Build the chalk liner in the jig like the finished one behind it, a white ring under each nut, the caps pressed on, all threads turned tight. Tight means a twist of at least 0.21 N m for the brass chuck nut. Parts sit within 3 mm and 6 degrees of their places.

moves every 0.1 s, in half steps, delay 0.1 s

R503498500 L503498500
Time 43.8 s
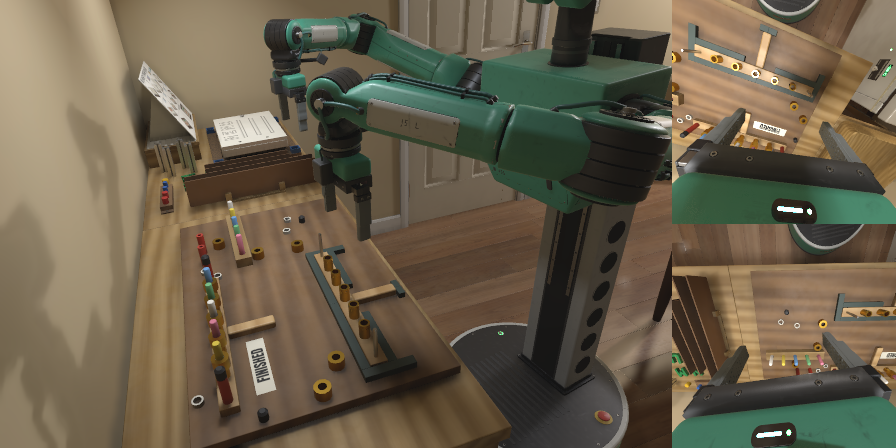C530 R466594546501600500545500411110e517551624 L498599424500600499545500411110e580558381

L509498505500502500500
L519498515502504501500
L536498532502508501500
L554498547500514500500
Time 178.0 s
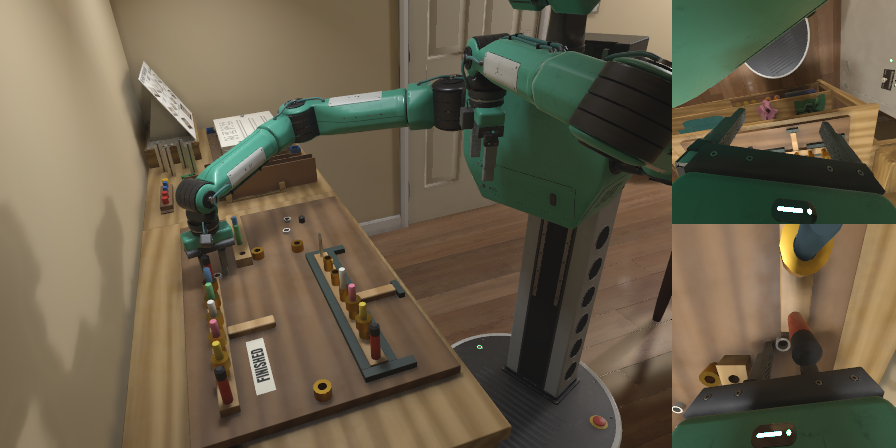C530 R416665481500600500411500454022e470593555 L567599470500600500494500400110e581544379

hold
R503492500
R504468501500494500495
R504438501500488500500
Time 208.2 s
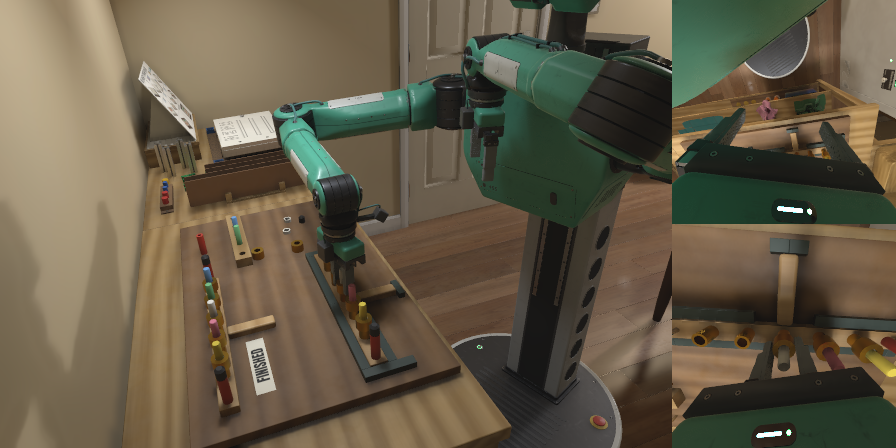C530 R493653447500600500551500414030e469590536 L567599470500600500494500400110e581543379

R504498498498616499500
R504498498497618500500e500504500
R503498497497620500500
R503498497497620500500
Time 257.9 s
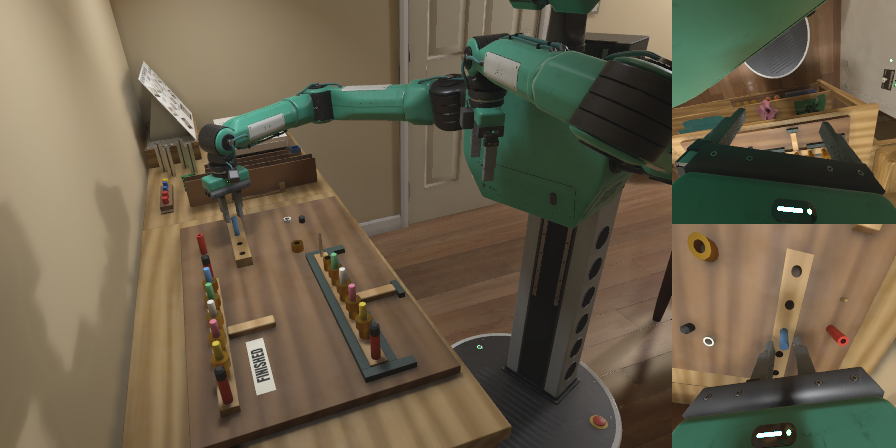C530 R422648521500600500422500437028e483592591 L567599470500600500494500400110e581544379

R503510500500492500482
R503502500
R503498500
hold
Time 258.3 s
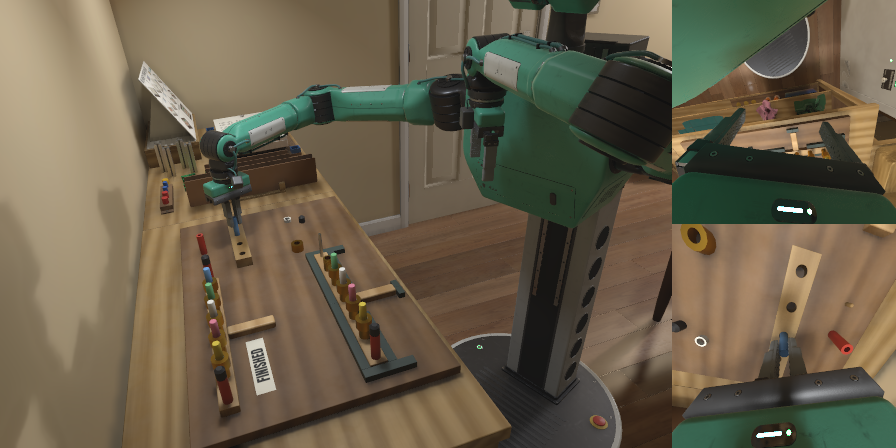C530 R422651521500600500426500433013e484593591 L567599470500600500494500400110e581544379

R503494500
R503472500500498500497
R503444500500494500497
R506426499500486500506
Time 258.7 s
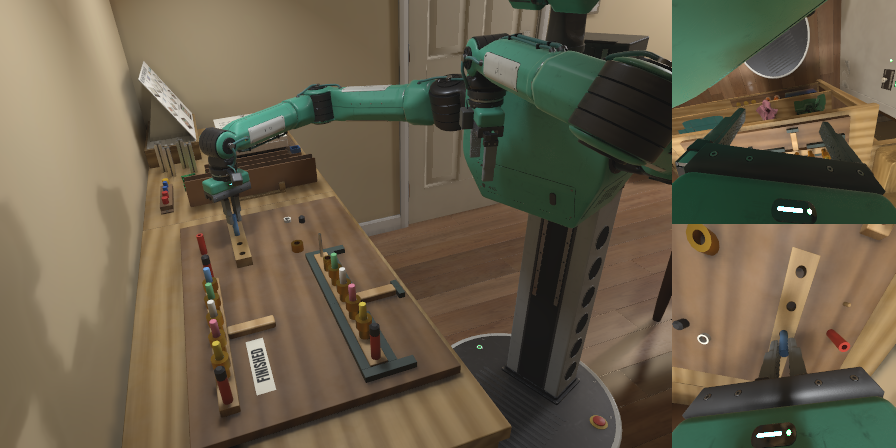C530 R422648521500600500426500432013e484593591 L567599470500600500494500400110e581544379

R511422496502480501500
R535432479502474501500
R561446460500468500500
R583460443500464500500
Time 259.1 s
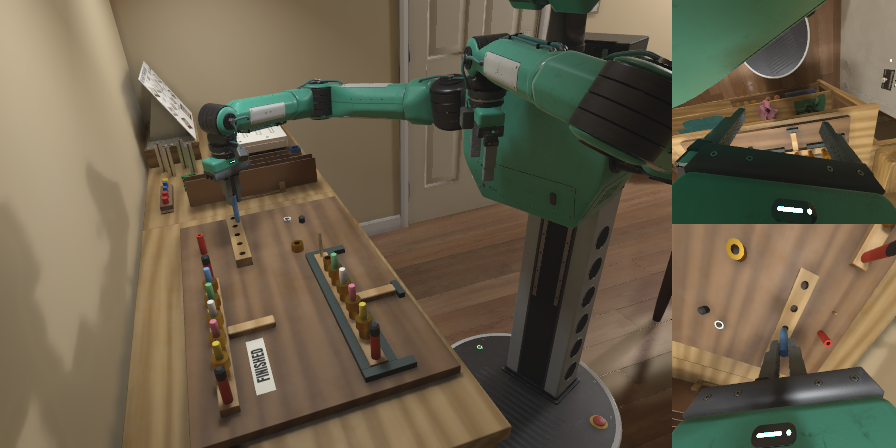C530 R427633517500600500439500421013e483590591 L567599470500600500494500400110e581544379

R596470434500464500500
R603480432501464498500
R603488432501464498500e484498469
R604492430500466500500e482498465
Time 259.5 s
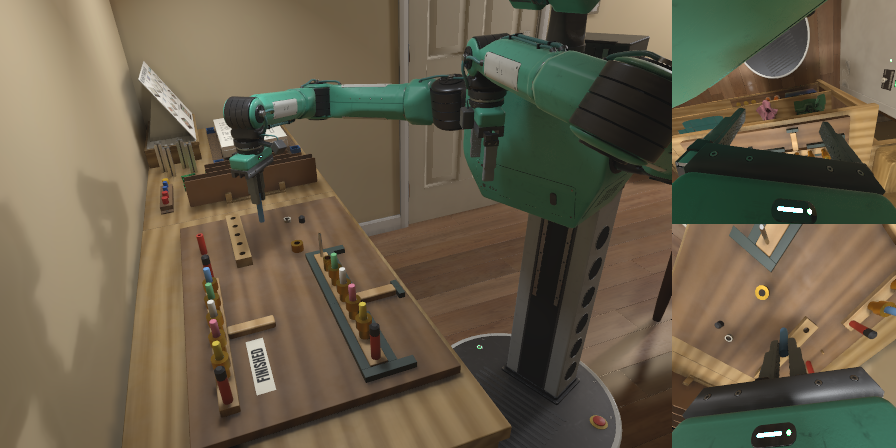C530 R446627503500600500463500407013e482589588 L567599470500600500494500400110e581544379

R604496430500466500500e480504458
R602502429500464500500e476510444
R601506430500466497500e475510438
R596514434500470497500e478516435
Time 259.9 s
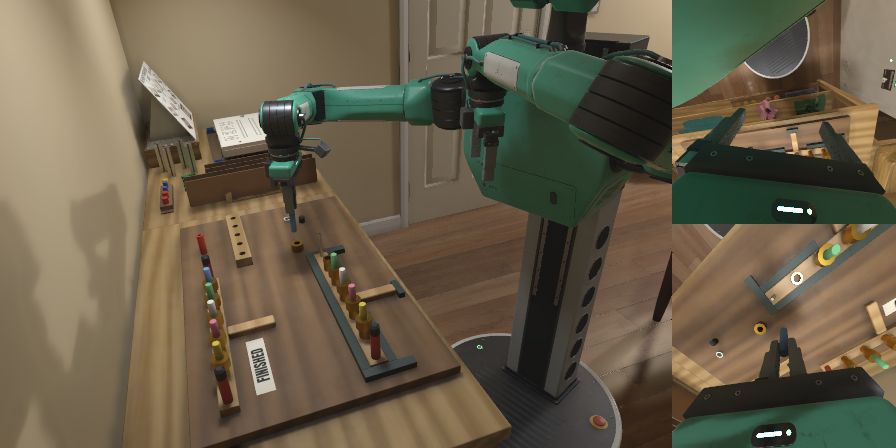C530 R468627487499600500488500401013e477590580 L567599470500600500494500400110e581543379

R585520440500476500500e481514438
R561524460500486500500
R533524478498492499500
R514514493498496499500
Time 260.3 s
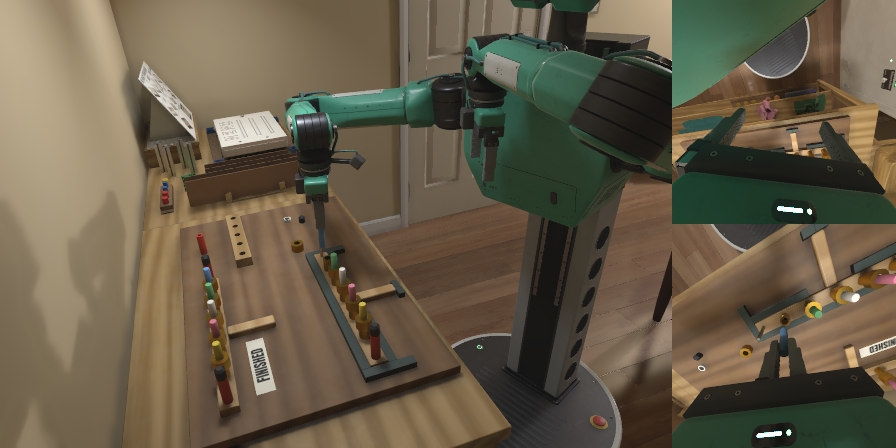C530 R483632476500600500503500400013e473592567 L567599470500600500494500400110e581543379

R506504499
hold
hold
hold
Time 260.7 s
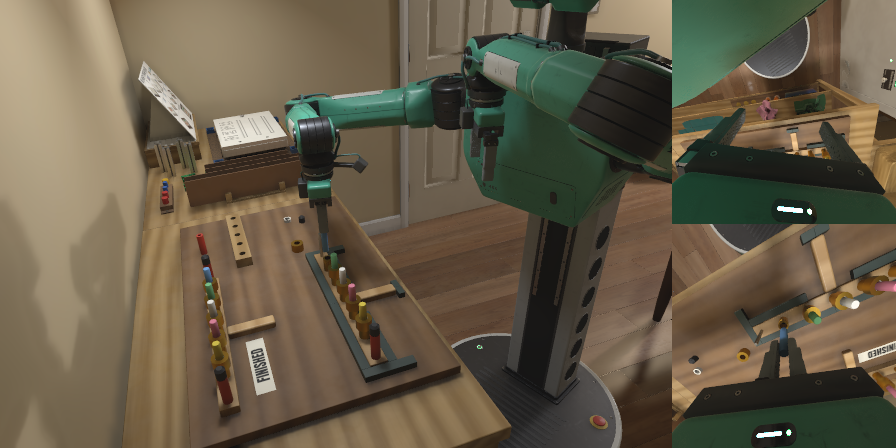C530 R484633476500600500505500400013e473594567 L567599470500600500494500400110e581543379

hold
hold
R504508501
R506520499
R506520499
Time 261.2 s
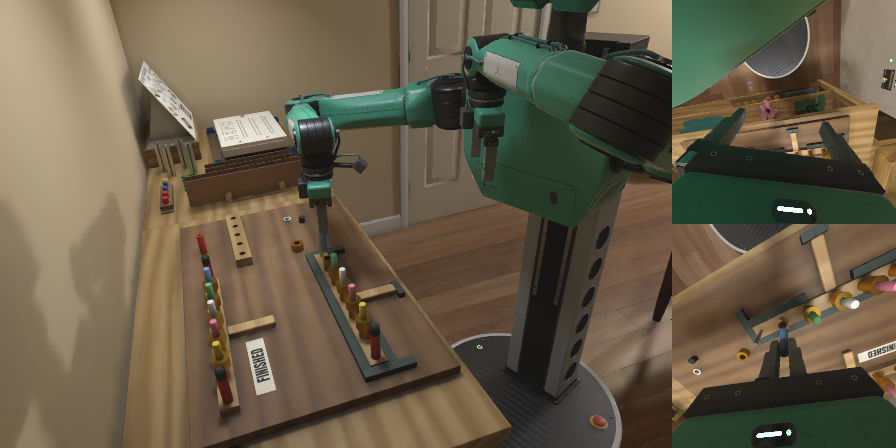C530 R484634476500600500504500400013e473594567 L567599470500600500494500400110e581543379

R504514501
R503512500
R503514500
R503518500
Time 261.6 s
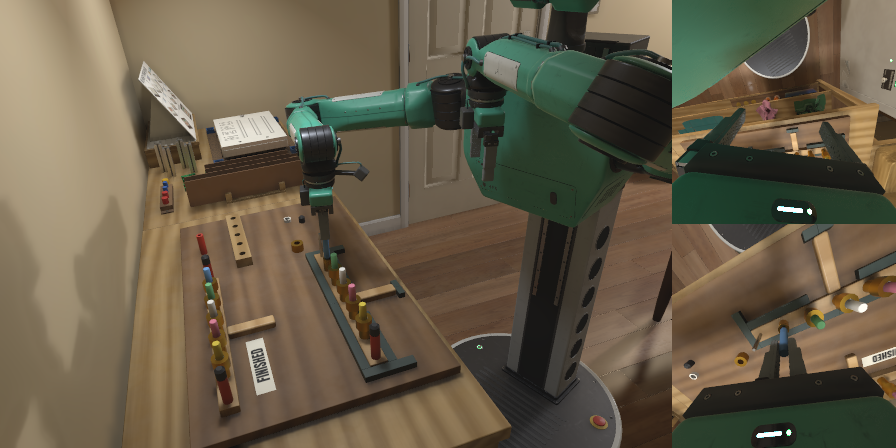C530 R484638476500600500504500400013e473596567 L567599470500600500494500400110e581543379

R503524500
R503526500
R503522500
R503516500
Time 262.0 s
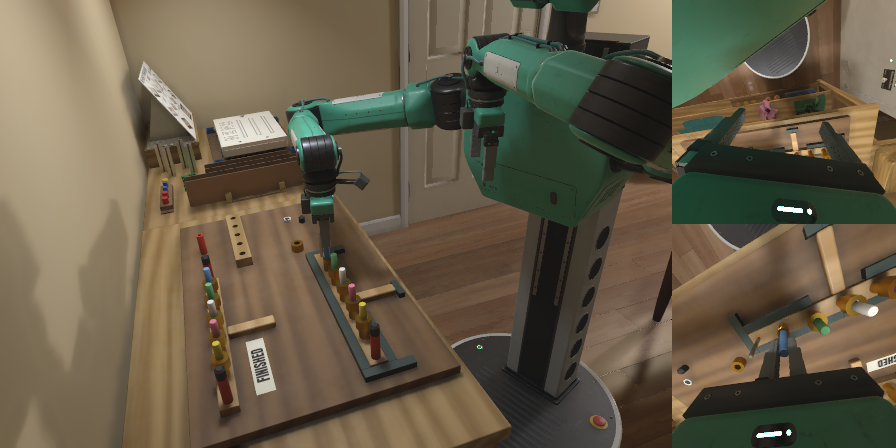C530 R485644476500600500504500400013e474598568 L567599470500600500494500400110e581543379

R503510500
R503504500
hold
hold
